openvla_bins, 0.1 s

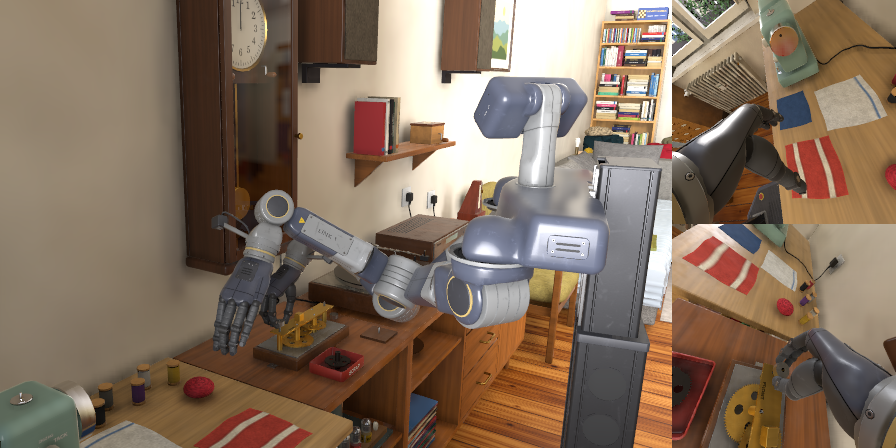R -141 243 1515, -2 97 24, -72 15 -67, 19, tips 15 29 124, 23 63 125, 6 64 125, -10 43 56, -22 42 51. L -188 197 1125, -9 92 37, 32 -32 89, 96, tips 15 12 123, 21 -106 124, 4 -106 125, -13 -107 122, -28 -104 102. Base. Camera 709, 2 -97 -24

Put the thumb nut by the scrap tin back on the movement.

128 129 128 128 128 128 10 128 128 128 128 128 128 128 128 128 128 128 128 128 128 128 128 128 128 128 128 128 255 128 128 128 128 128 128 128 128 128 128 128 128 128 128 128 128 128 128
